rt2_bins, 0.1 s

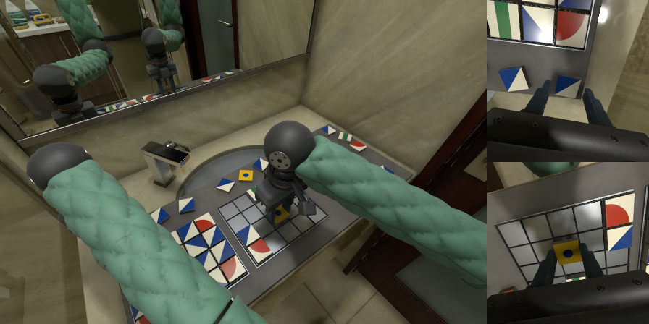R 524 15 48, 0 0 -100, -2 100 0, 39. L 695 356 45, 0 0 -100, 10 100 0, 54. Camera 316 236 510, 61 -37 -70, -54 -84 -3

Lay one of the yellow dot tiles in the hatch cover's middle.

0 128 128 125 128 128 128 174 128 128 125 128 128 128 131
